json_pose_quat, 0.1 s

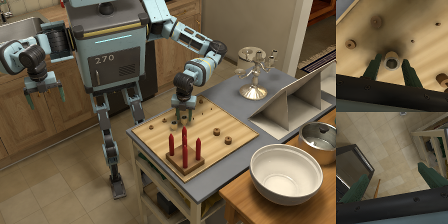R 378 -346 290, 0 0 -100, 0 100 0, 110. L 433 227 51, 0 0 -100, 57 82 0, 46. Base. Camera 1551 -259 1077, -73 26 -63, 37 93 -4
{"right": {"position": [0.378, -0.346, 0.290], "rotation": [0.000, 0.000, -1.000, -0.001], "gripper": 0.110}, "left": {"position": [0.433, 0.227, 0.051], "rotation": [0.000, -0.297, -0.955, -0.001], "gripper": 0.046}, "base": [0.000, 0.000, 0.000]}

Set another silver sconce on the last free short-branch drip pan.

{"left": {"position": [0.433, 0.226, 0.041], "rotation": [-0.001, -0.297, -0.955, 0.000]}}
